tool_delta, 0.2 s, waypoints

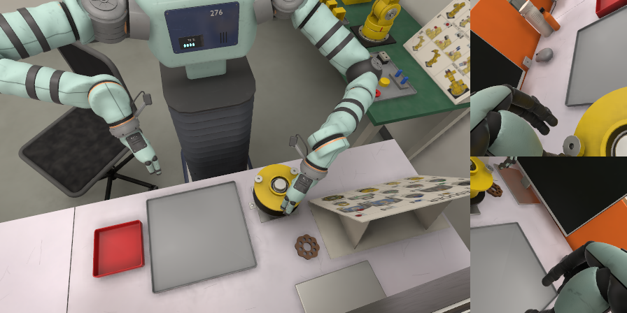R -208 586 314, 0 100 -1, 55 0 -83, 20, tips 13 17 104, 13 62 106, 6 37 62. L 153 665 247, 0 100 0, 53 0 85, 34, tips 12 -16 105, 18 -63 106, 3 -63 106. Base. Camera 832, 0 86 50, 100 -1 0

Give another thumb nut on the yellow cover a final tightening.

R500500500500500500501t500500500i500500500m500500500 L501500504500500484501t500500500i500500500m500500500 B500500500
